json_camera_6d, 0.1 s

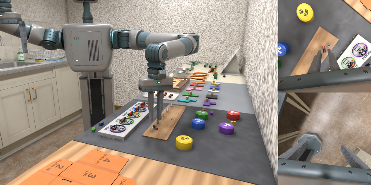R -600 -196 958, 0 96 27, -100 0 0, 128. L 65 101 844, 0 96 28, -95 9 -31, 24. Base. Camera 387, 0 -96 -27
{"right": {"position": [-0.600, -0.196, 0.958], "rotation": [-0.001, 0.274, -0.962, -1.000, 0.003, 0.002], "gripper": 0.128}, "left": {"position": [0.065, 0.101, 0.844], "rotation": [0.321, 0.261, -0.910, -0.947, 0.088, -0.309], "gripper": 0.024}, "base": [0.000, 0.000, 0.000]}

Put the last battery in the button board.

{"right": {"position": [-0.600, -0.196, 0.958], "rotation": [-0.001, 0.274, -0.962, -1.000, 0.004, 0.002], "gripper": 0.128}, "left": {"position": [0.069, 0.106, 0.844], "rotation": [0.330, 0.252, -0.910, -0.944, 0.092, -0.317], "gripper": 0.024}, "base": [0.000, 0.000, 0.000]}
